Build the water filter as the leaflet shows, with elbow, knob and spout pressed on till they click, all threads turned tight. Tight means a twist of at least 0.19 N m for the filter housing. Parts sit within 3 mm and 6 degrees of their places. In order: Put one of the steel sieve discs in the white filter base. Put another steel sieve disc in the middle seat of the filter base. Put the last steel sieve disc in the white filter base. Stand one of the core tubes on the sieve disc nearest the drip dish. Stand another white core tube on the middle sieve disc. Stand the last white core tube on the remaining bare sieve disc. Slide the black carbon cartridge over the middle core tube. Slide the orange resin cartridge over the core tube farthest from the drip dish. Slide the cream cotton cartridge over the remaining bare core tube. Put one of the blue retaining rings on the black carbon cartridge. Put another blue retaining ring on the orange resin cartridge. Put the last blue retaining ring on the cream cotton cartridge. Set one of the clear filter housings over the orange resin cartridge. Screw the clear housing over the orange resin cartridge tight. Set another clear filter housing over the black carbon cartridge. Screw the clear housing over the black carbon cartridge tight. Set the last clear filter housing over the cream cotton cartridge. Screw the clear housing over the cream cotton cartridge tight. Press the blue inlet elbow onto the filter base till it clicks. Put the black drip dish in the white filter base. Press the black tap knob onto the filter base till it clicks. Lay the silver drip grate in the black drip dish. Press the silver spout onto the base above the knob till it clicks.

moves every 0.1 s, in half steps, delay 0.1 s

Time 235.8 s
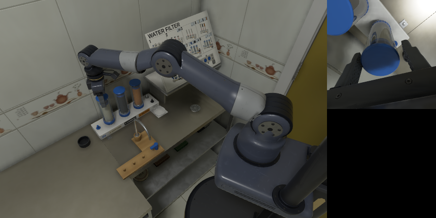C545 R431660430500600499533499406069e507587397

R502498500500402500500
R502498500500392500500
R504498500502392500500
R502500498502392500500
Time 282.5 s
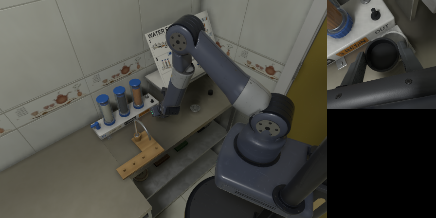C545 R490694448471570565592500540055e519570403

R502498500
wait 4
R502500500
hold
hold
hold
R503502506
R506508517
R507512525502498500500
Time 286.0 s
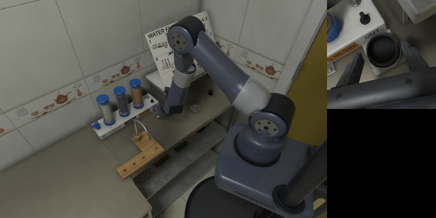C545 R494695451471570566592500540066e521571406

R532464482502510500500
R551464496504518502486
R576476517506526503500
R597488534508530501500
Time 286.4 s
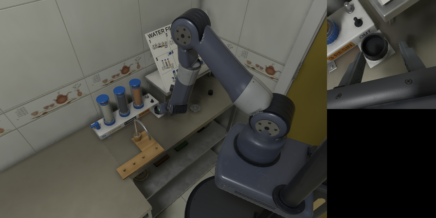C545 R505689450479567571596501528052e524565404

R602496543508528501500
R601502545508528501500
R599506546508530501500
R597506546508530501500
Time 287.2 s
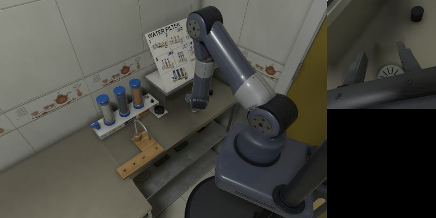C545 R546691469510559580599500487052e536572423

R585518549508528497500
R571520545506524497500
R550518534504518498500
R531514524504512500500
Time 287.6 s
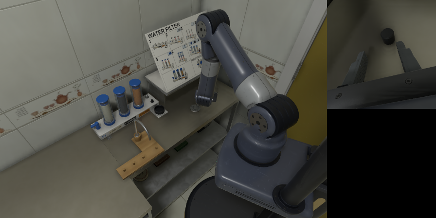C545 R563695479526555579595500469052e546578434

R516510514502508500500
R509506507
hold
hold
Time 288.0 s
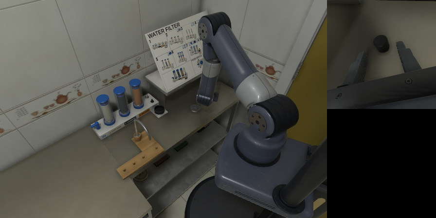C545 R567697482530554578593500464052e548581437

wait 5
R503504508
R509510521
R514516532
R514520532
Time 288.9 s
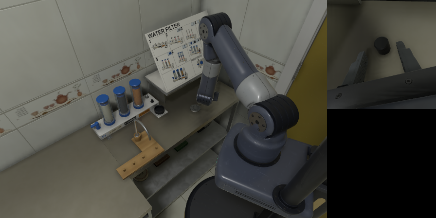C545 R567698484530554578593500464052e550582438

R511518526
R508512517
R505506509
R502500502
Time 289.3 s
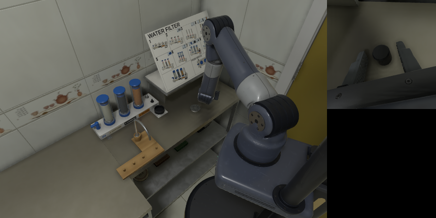C545 R570702491530554578593500464052e553587442

hold
R500498498502500500461
hold
hold
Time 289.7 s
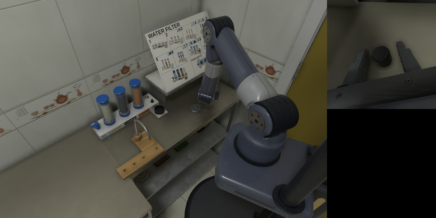C545 R570702491530554579593500464052e553587442

hold
hold
hold
hold
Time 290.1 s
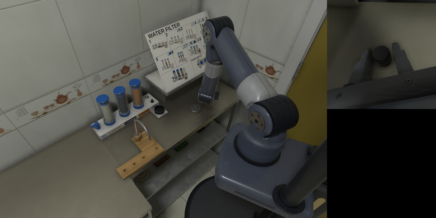C545 R570702491530554579593500464034e553587442

hold
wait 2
R500498500
R496490498
R489480491498498500500
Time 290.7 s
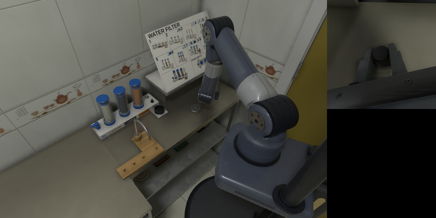C545 R570702491530554579593500464027e553587442

R465476472498494500500
R441476453496488502500
R425474440494486501500
R419474436494486501500
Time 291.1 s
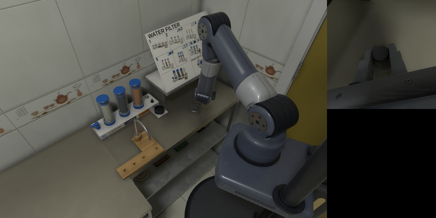C545 R558696482524556579596500471027e545579434

R417476434492488503500
R417476434490488503500
R419476436490488503500
R419476436490490503500
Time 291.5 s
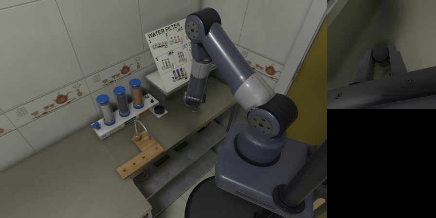C545 R542692469517561577598500479026e535573423

R417476434490490503500
R417476434490490501500
R417476437490488501500
R413476441492488501500
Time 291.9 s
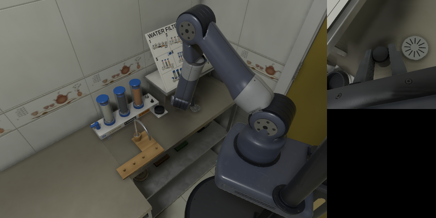C545 R523687455510567573599500487026e527565407

R415480451494488501500
R418484464496486502500
R427490487500486502500
R435496506504488500500
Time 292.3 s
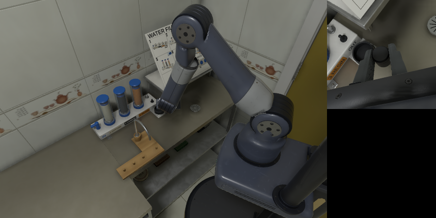C545 R503683446502570572600500498026e522561394

R442502529508488501500
R448508550514486502500
R454512567518486502500
R455514575520486502500
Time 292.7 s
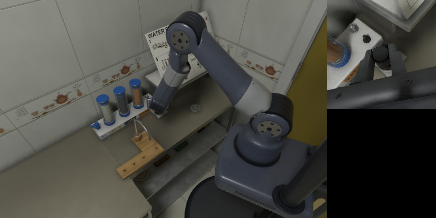C545 R491684456494563577600500507026e518568397

R464512566518488502500
R474508547512490501500
R484504528508494501500
R492502517
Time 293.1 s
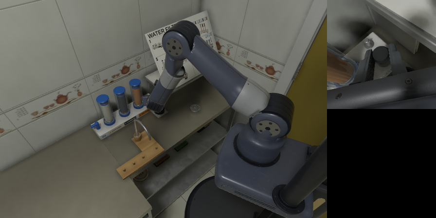C545 R484687467488555583599500514026e516575403

R499500510502498502500
R499498506502498502500
hold
hold
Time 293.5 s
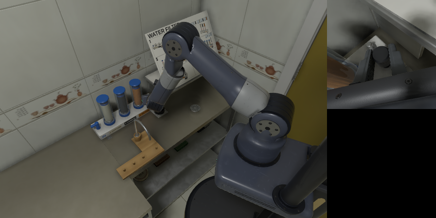C545 R483687468487554583599500515026e516576404

hold
hold
hold
R504498500
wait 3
R500508502
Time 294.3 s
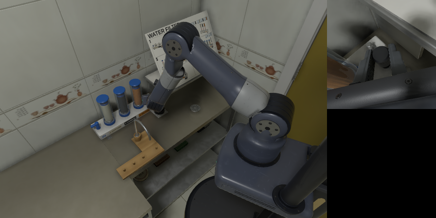C545 R483687468487554583599500515026e516576404

R498518504
R500522504
R502524500
R502526500
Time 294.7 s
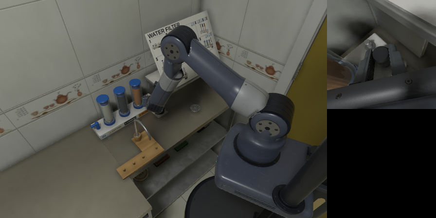C545 R483691469487554583599500515026e514580406

R502528500
R502530498
R502538498
R502540500
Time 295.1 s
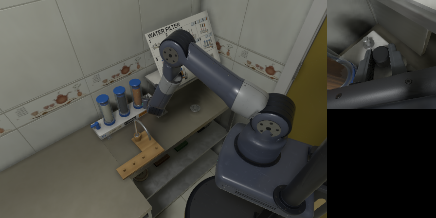C545 R483693469487551585599501515026e513583406

hold
hold
R504524500
R502512500
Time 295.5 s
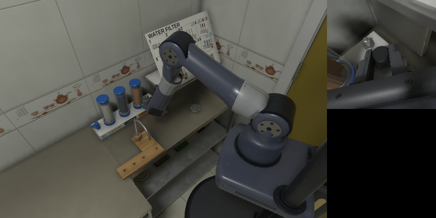C545 R483693469487551585599501515026e513584406

R502502500
R502496500
hold
hold
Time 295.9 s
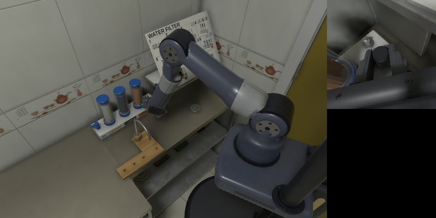C545 R483693469487553583599500515026e514582406

R502494500498500500511
hold
hold
R502500498500500500500
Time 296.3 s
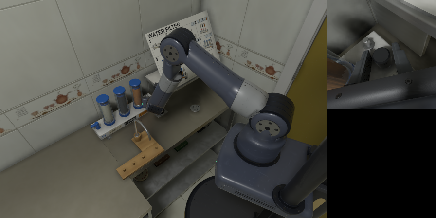C545 R483692469487554583599500515037e514581406

R502498496
R504488480
R507476463
R512458437
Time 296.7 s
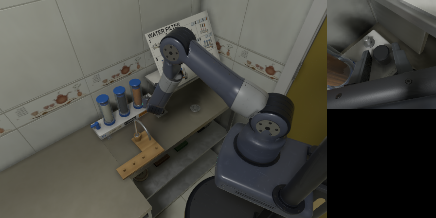C545 R483690465487554583599500515037e514578403

R516446419
R528448417496508500500
R545460429492514499540
R574482457488520499540
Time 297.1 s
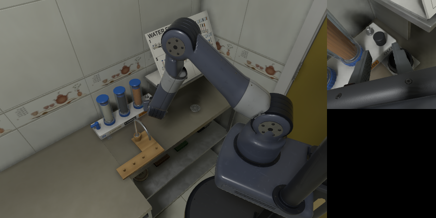C545 R489679448491556582599500510039e517566391

R601500480486526498540
R615516498484528500533
R616524506484528500500
R615528514484528500500
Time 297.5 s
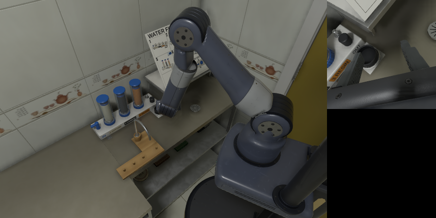C545 R510681446505564577600500493070e521561392

R611534518484526502500
R604540521486526502500
R592544523488526503500
R570542523490520503500
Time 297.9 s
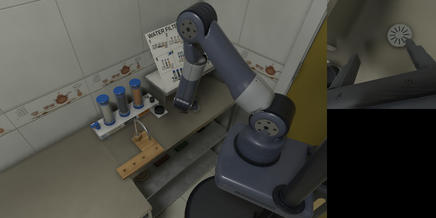C545 R535690450520573565596500471081e529564408

R544534519492514503500
R523522513494508501500
R511514507498506500500
R504506502500502500500
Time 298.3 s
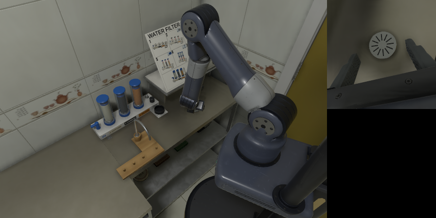C545 R541696453523576560593500464081e531567415

hold
R502498500
hold
R502500500
R503506506
R506514513
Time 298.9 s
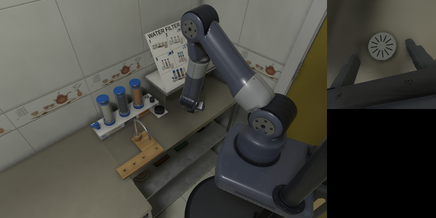C545 R541696454523576560593500464081e531568415

R508520519
R509524523
R508520517
R505512511
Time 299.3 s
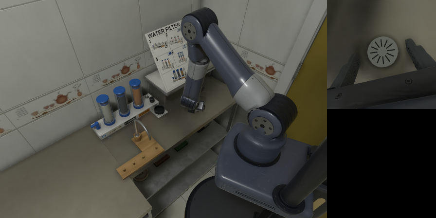C545 R543701458523576560593500464081e532573420

R503506504
hold
hold
R500498498500500500469
hold
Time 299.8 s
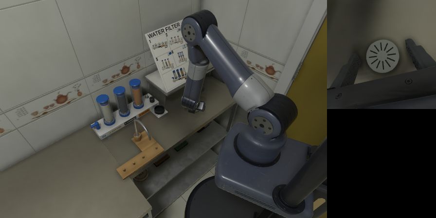C545 R543702459523576560593500464081e532574421

hold
hold
hold
hold
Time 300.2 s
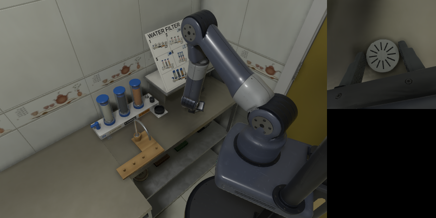C545 R543702459523576560593500464056e532574421

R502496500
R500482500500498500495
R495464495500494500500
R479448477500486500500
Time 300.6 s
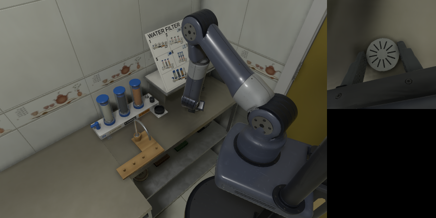C545 R543701459523576560594500465055e533572421

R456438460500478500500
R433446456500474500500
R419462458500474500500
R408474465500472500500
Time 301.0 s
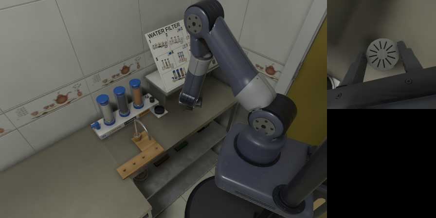C545 R532688451513576563598500481055e531559406

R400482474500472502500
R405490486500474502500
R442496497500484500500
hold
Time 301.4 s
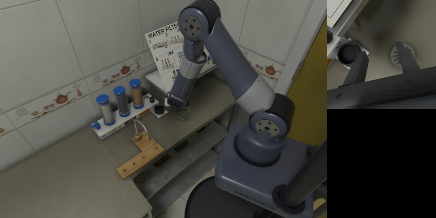C545 R511685446500576565600500500050e527558398

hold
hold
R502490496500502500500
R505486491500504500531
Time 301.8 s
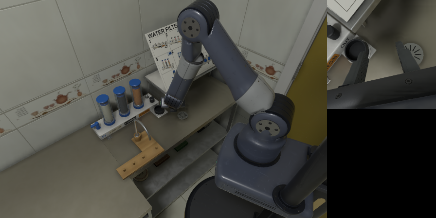C545 R511685447500576565600500501050e527558399

R525502481500506500500
R544524473500508500500
R554540472500510500500
R551546476500512500500
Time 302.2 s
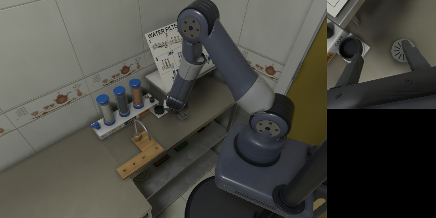C545 R515686443502576565600500497073e526559397

R540540489500510500500
R524532501500506500500
R511520507
R505510507498502500500
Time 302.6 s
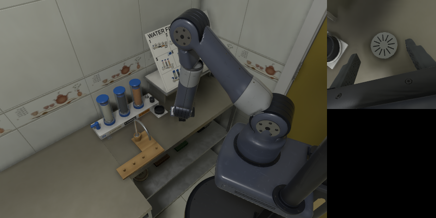C545 R524695440507576564599500490081e521567402

hold
R502500500
hold
hold
R501506506
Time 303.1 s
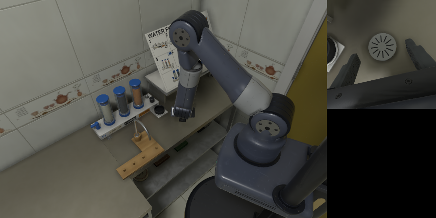C545 R524696441507577564599500489081e521567402

R503516512502500502500
R504522519
R503524523
R504520519500502500500
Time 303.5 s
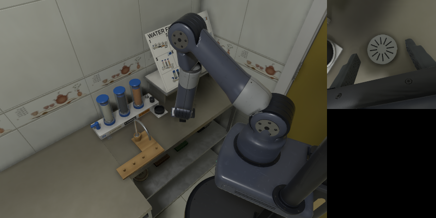C545 R524699443507576564599500489081e521571405

R503512510
R502506504
hold
hold
